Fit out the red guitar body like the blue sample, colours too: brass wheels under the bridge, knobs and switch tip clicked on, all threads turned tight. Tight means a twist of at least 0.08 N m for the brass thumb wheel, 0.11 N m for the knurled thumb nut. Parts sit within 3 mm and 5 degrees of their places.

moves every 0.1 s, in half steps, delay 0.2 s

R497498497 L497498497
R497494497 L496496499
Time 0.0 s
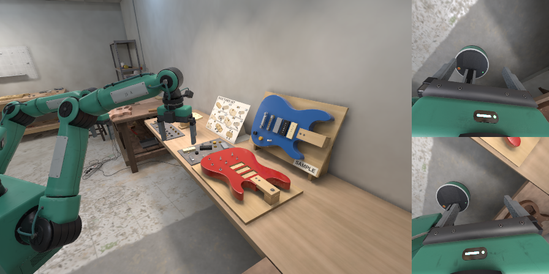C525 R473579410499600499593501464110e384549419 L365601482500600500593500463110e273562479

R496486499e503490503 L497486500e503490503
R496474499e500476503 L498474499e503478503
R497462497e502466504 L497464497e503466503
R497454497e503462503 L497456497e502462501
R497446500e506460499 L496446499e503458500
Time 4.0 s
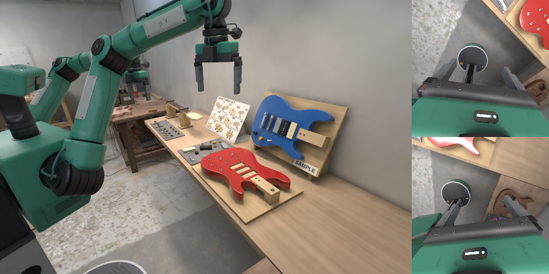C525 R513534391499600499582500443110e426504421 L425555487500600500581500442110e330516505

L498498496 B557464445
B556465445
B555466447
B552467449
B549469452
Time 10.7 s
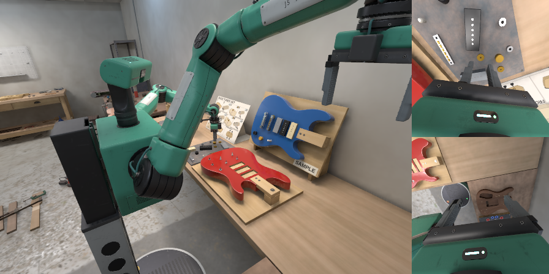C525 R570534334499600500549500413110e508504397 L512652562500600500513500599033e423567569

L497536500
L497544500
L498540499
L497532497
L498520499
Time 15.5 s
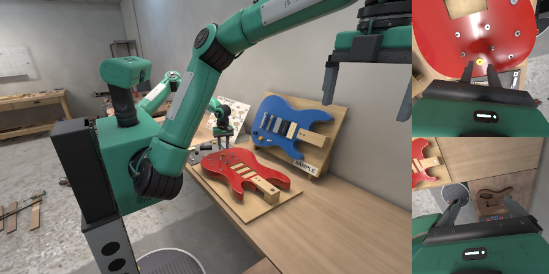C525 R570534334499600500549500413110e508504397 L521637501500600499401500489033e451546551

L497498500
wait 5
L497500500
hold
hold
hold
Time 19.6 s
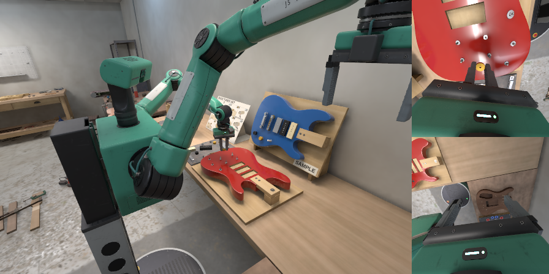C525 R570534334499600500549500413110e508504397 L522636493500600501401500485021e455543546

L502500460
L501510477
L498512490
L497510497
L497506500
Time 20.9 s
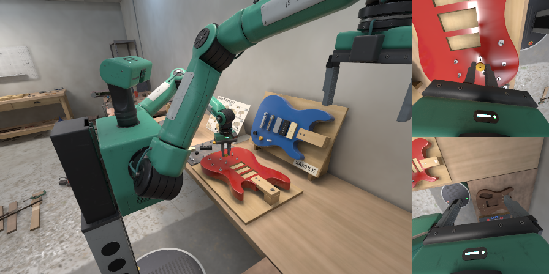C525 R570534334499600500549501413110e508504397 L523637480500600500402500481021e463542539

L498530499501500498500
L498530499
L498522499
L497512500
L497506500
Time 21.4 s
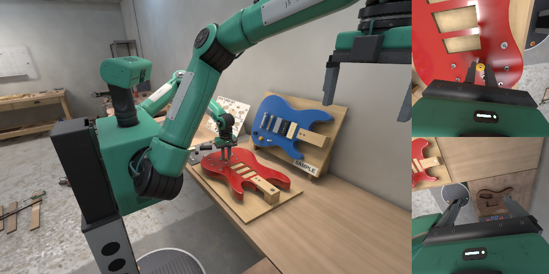C525 R570534334499600500549501413110e508504397 L523644480500600501402501481021e465545539

L497506500
hold
hold
hold
L497498500
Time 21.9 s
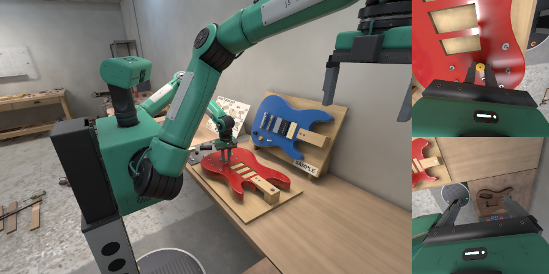C525 R570534334499600500549501413110e508504397 L523645480501600501402501481021e466546539

hold
L496498502
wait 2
L497504503
L499508502
L496510502
L496510502500508500500
L496506502500546500500
L497502503500586500500
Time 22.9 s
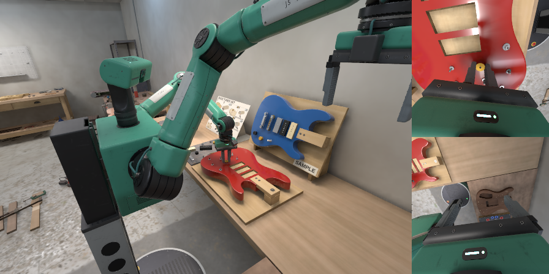C525 R570534334499600500549501413110e508504397 L523647480501600500402501481021e466547539

L496500502500606500500e500524513
L496498502500610500500
L497498503500610500500
L497498503500610500500
L497498503500610500500e500520510
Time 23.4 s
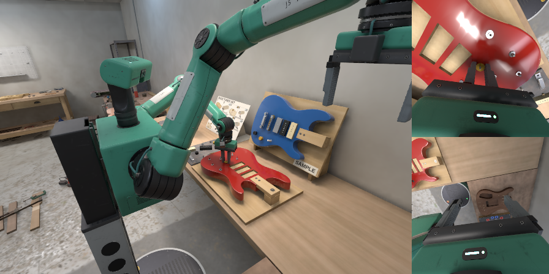C525 R570534334499600500549501413110e508504397 L523648480501600500415500553021e466552542

L499498502501610498500
L499500502501610498500
L499500502500610500500
L497498503500610500500e499518507
L497498503500610500500
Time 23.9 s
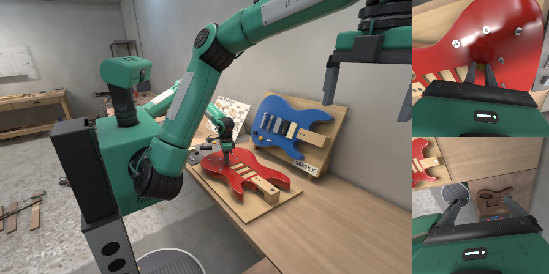C525 R570534334499600500549501413110e508504397 L523648480501600501502499600021e466558545

L499498502500610500500
L499498502500610500500
L497498500500610500500e500512503
L497498500500610500500
L497498500500610500500
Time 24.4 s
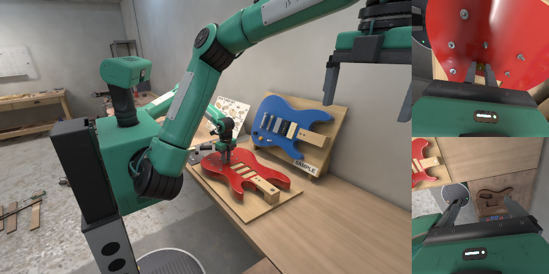C525 R570534334499600500549501413110e508504397 L523648480501600500587499550021e465563547

L497498500500610500500
L497500500500610500500e502510501
L497500500500610500500
L497498500500610500500
L497498500500610500500
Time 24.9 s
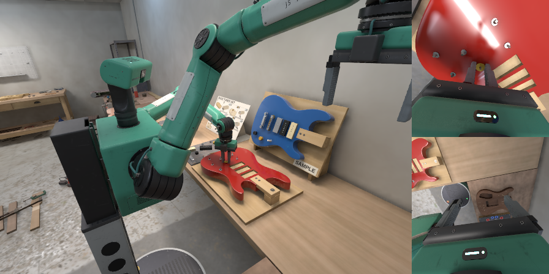C525 R570534334499600500549501413110e508504397 L523648480501600500587499451021e465566548

L497498500500610500500e503510500
L497500500502608501500
L497498500502608501500
L497498500500602500500
L497498500500566500500e502506501
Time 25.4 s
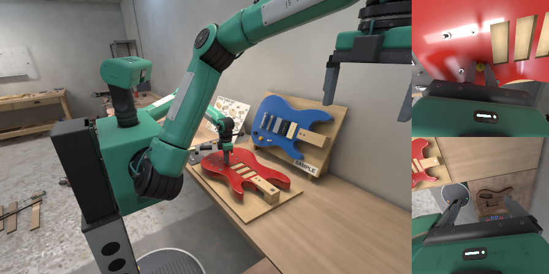C525 R570534334499600500549501413110e508504397 L523648480501600500504500400021e465569549

hold
hold
hold
L497500500500500500510
L497500500500500500509
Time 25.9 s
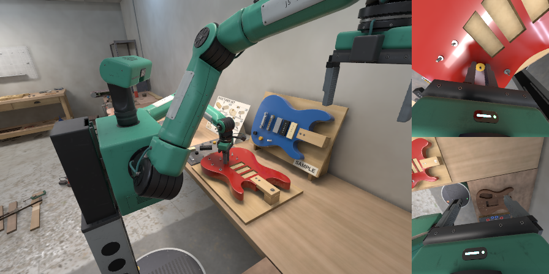C525 R570534334499600500549501413110e508503397 L523648480500600500456500410021e465571550

hold
hold
L497498500500492500500
L497498500500454500500
L497500500501414498500e500490497
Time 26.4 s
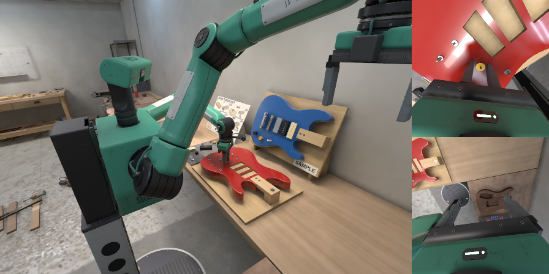C525 R570534334499600500549501413110e508503397 L523648480500600500456500410030e465571550

L497500500501396498500
L497498500498392499500
L498496499498390499500e501494498
L497498500500390500500
L499498502500390500500e502486494
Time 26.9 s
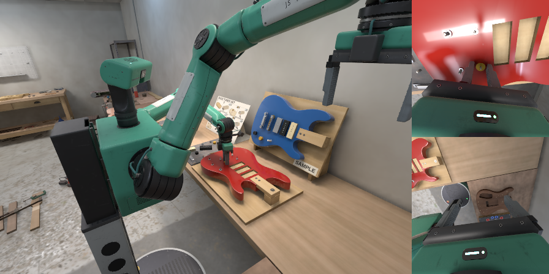C525 R570534334499600500549500413110e508504397 L523648480501600500528500404030e465569549

L499500502500390500500
L498498499500390500500
L498498499500390500500
L497498500501390498500e502486494
L497498500501390498500
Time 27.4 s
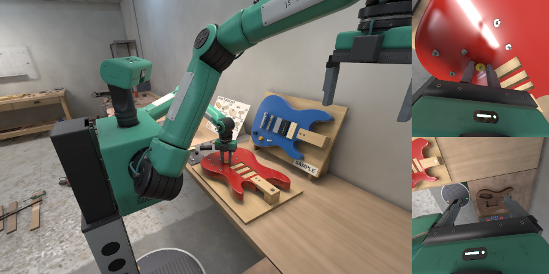C525 R570534334499600500549501413110e508504397 L523648480500600500597500474030e465566548

L497498500500390500500
L497500500498390499500e502488494
L497498500500390500500
L497498500500390500500
L498500499501390498500e502482491
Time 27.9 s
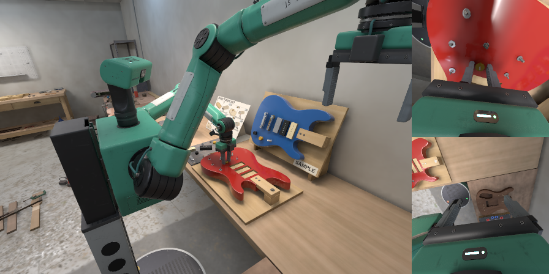C525 R570534334499600500549501413110e508504397 L523648480501600500571500570030e465562547

L498498499501390498500
L498496499500390500500
L497498500500390500500
L497498500500390500500e503480490
L497498500500390500500
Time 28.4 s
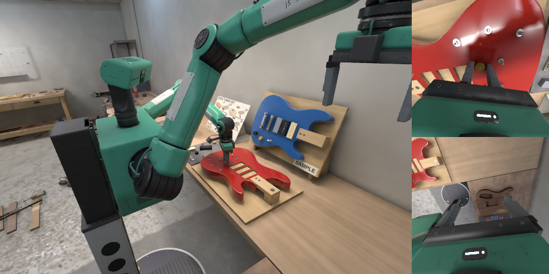C525 R570534334499600500549501413110e508504397 L523648480501600500477500597030e466558545

L497498500500390500500
L497498500501390498500
L497500500500390500500e504476483
L497498500500398500500
L498498499500436500500
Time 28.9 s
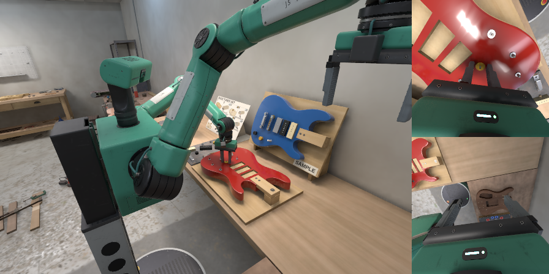C525 R570534334499600500549501413110e508504397 L523648480501600500405501530030e466552542

hold
hold
L499498502500500500500
L497498500500500500470
L497498500
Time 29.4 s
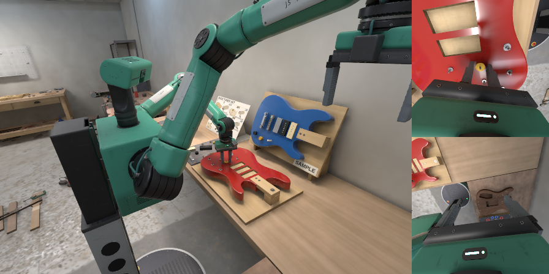C525 R570534334499600500549501413110e508504397 L523648480500600500402500481030e467548539

hold
hold
L497498500500508500500
L498498499501546498500
L498498499500586497500
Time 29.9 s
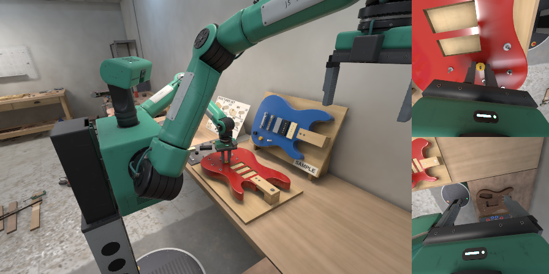C525 R570534334499600500549501413110e508504397 L523648480500600500402500481021e467548539

L497498500500606500500
L497498500500608500500
L497498500500610500500e500520510
L497500500500610500500
L497498500500610500500
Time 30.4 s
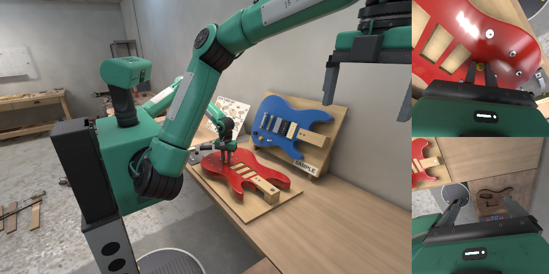C525 R570534334499600500549501413110e508504397 L523648480501600500415501553021e466554543

L497498500500610500500
L497500500500610500500e501520508
L497500500500610500500
L497498500500610500500
L497498500500610500500e499518507
